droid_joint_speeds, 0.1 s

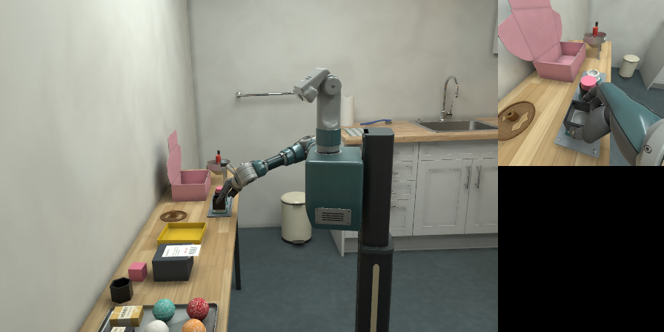R joints 65 79 -81 120 25 -77 147, 535 -387 887, 62 11 -78, 18 -98 1, 32, tips 15 14 124, 15 79 125, 6 45 63, -10 43 56, -22 42 51. Torso joints 629. Base. Camera 8 1229 1501, 22 -94 -27, -97 -22 -4

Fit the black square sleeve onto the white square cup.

[-0.04, -0.02, -0.02, 0.01, -0.05, -0.01, 0.05, 0.82, 0.000, 0.000, 0.000, 0.000, 0.000, 0.000, 0.000, 0.000, 0.000, 0.000, 0.000, 0.000, 0.000, 0.000, 0.000, 0.000, 0.000, 0.000, 0.00]
